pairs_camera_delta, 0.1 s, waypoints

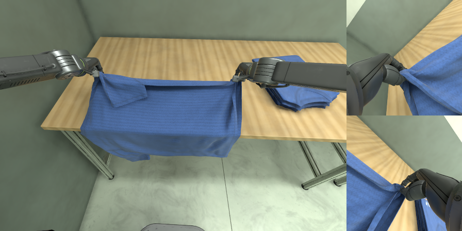R 263 -141 663, 1 41 91, 5 -91 41, 0, tips 16 44 100, 19 54 107, 3 44 102, -10 44 102, -24 45 92. L -303 -165 680, 2 40 92, -5 91 -40, 0, tips 13 -38 104, 20 -44 106, 3 -41 105, -10 -39 102, -23 -39 92. Base. Head 3 52. Camera 574, 0 -62 -79

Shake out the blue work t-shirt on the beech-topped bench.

R: position x=+2 y=-14 z=+54 rotation rx=+0.9 ry=-0.1 rz=-0.2 thumb thumb_x=+3 thumb_y=+26 thumb_z=-20 index index_x=-4 index_y=-30 index_z=-14 middle middle_x=+1 middle_y=-4 middle_z=-3 ring ring_x=+0 ring_y=+0 ring_z=+0 little little_x=+0 little_y=+1 little_z=+0 | L: position x=+2 y=-14 z=+55 rotation rx=+0.4 ry=-0.2 rz=-0.1 grip=+1 thumb thumb_x=+7 thumb_y=-38 thumb_z=-28 index index_x=-6 index_y=+28 index_z=-16 middle middle_x=+2 middle_y=+12 middle_z=-8 ring ring_x=+0 ring_y=+0 ring_z=+0 little little_x=+0 little_y=+0 little_z=+0 | base forward=-1 left=+0 turn_left=+0.0 | head pan=-0.1 tilt=-0.9
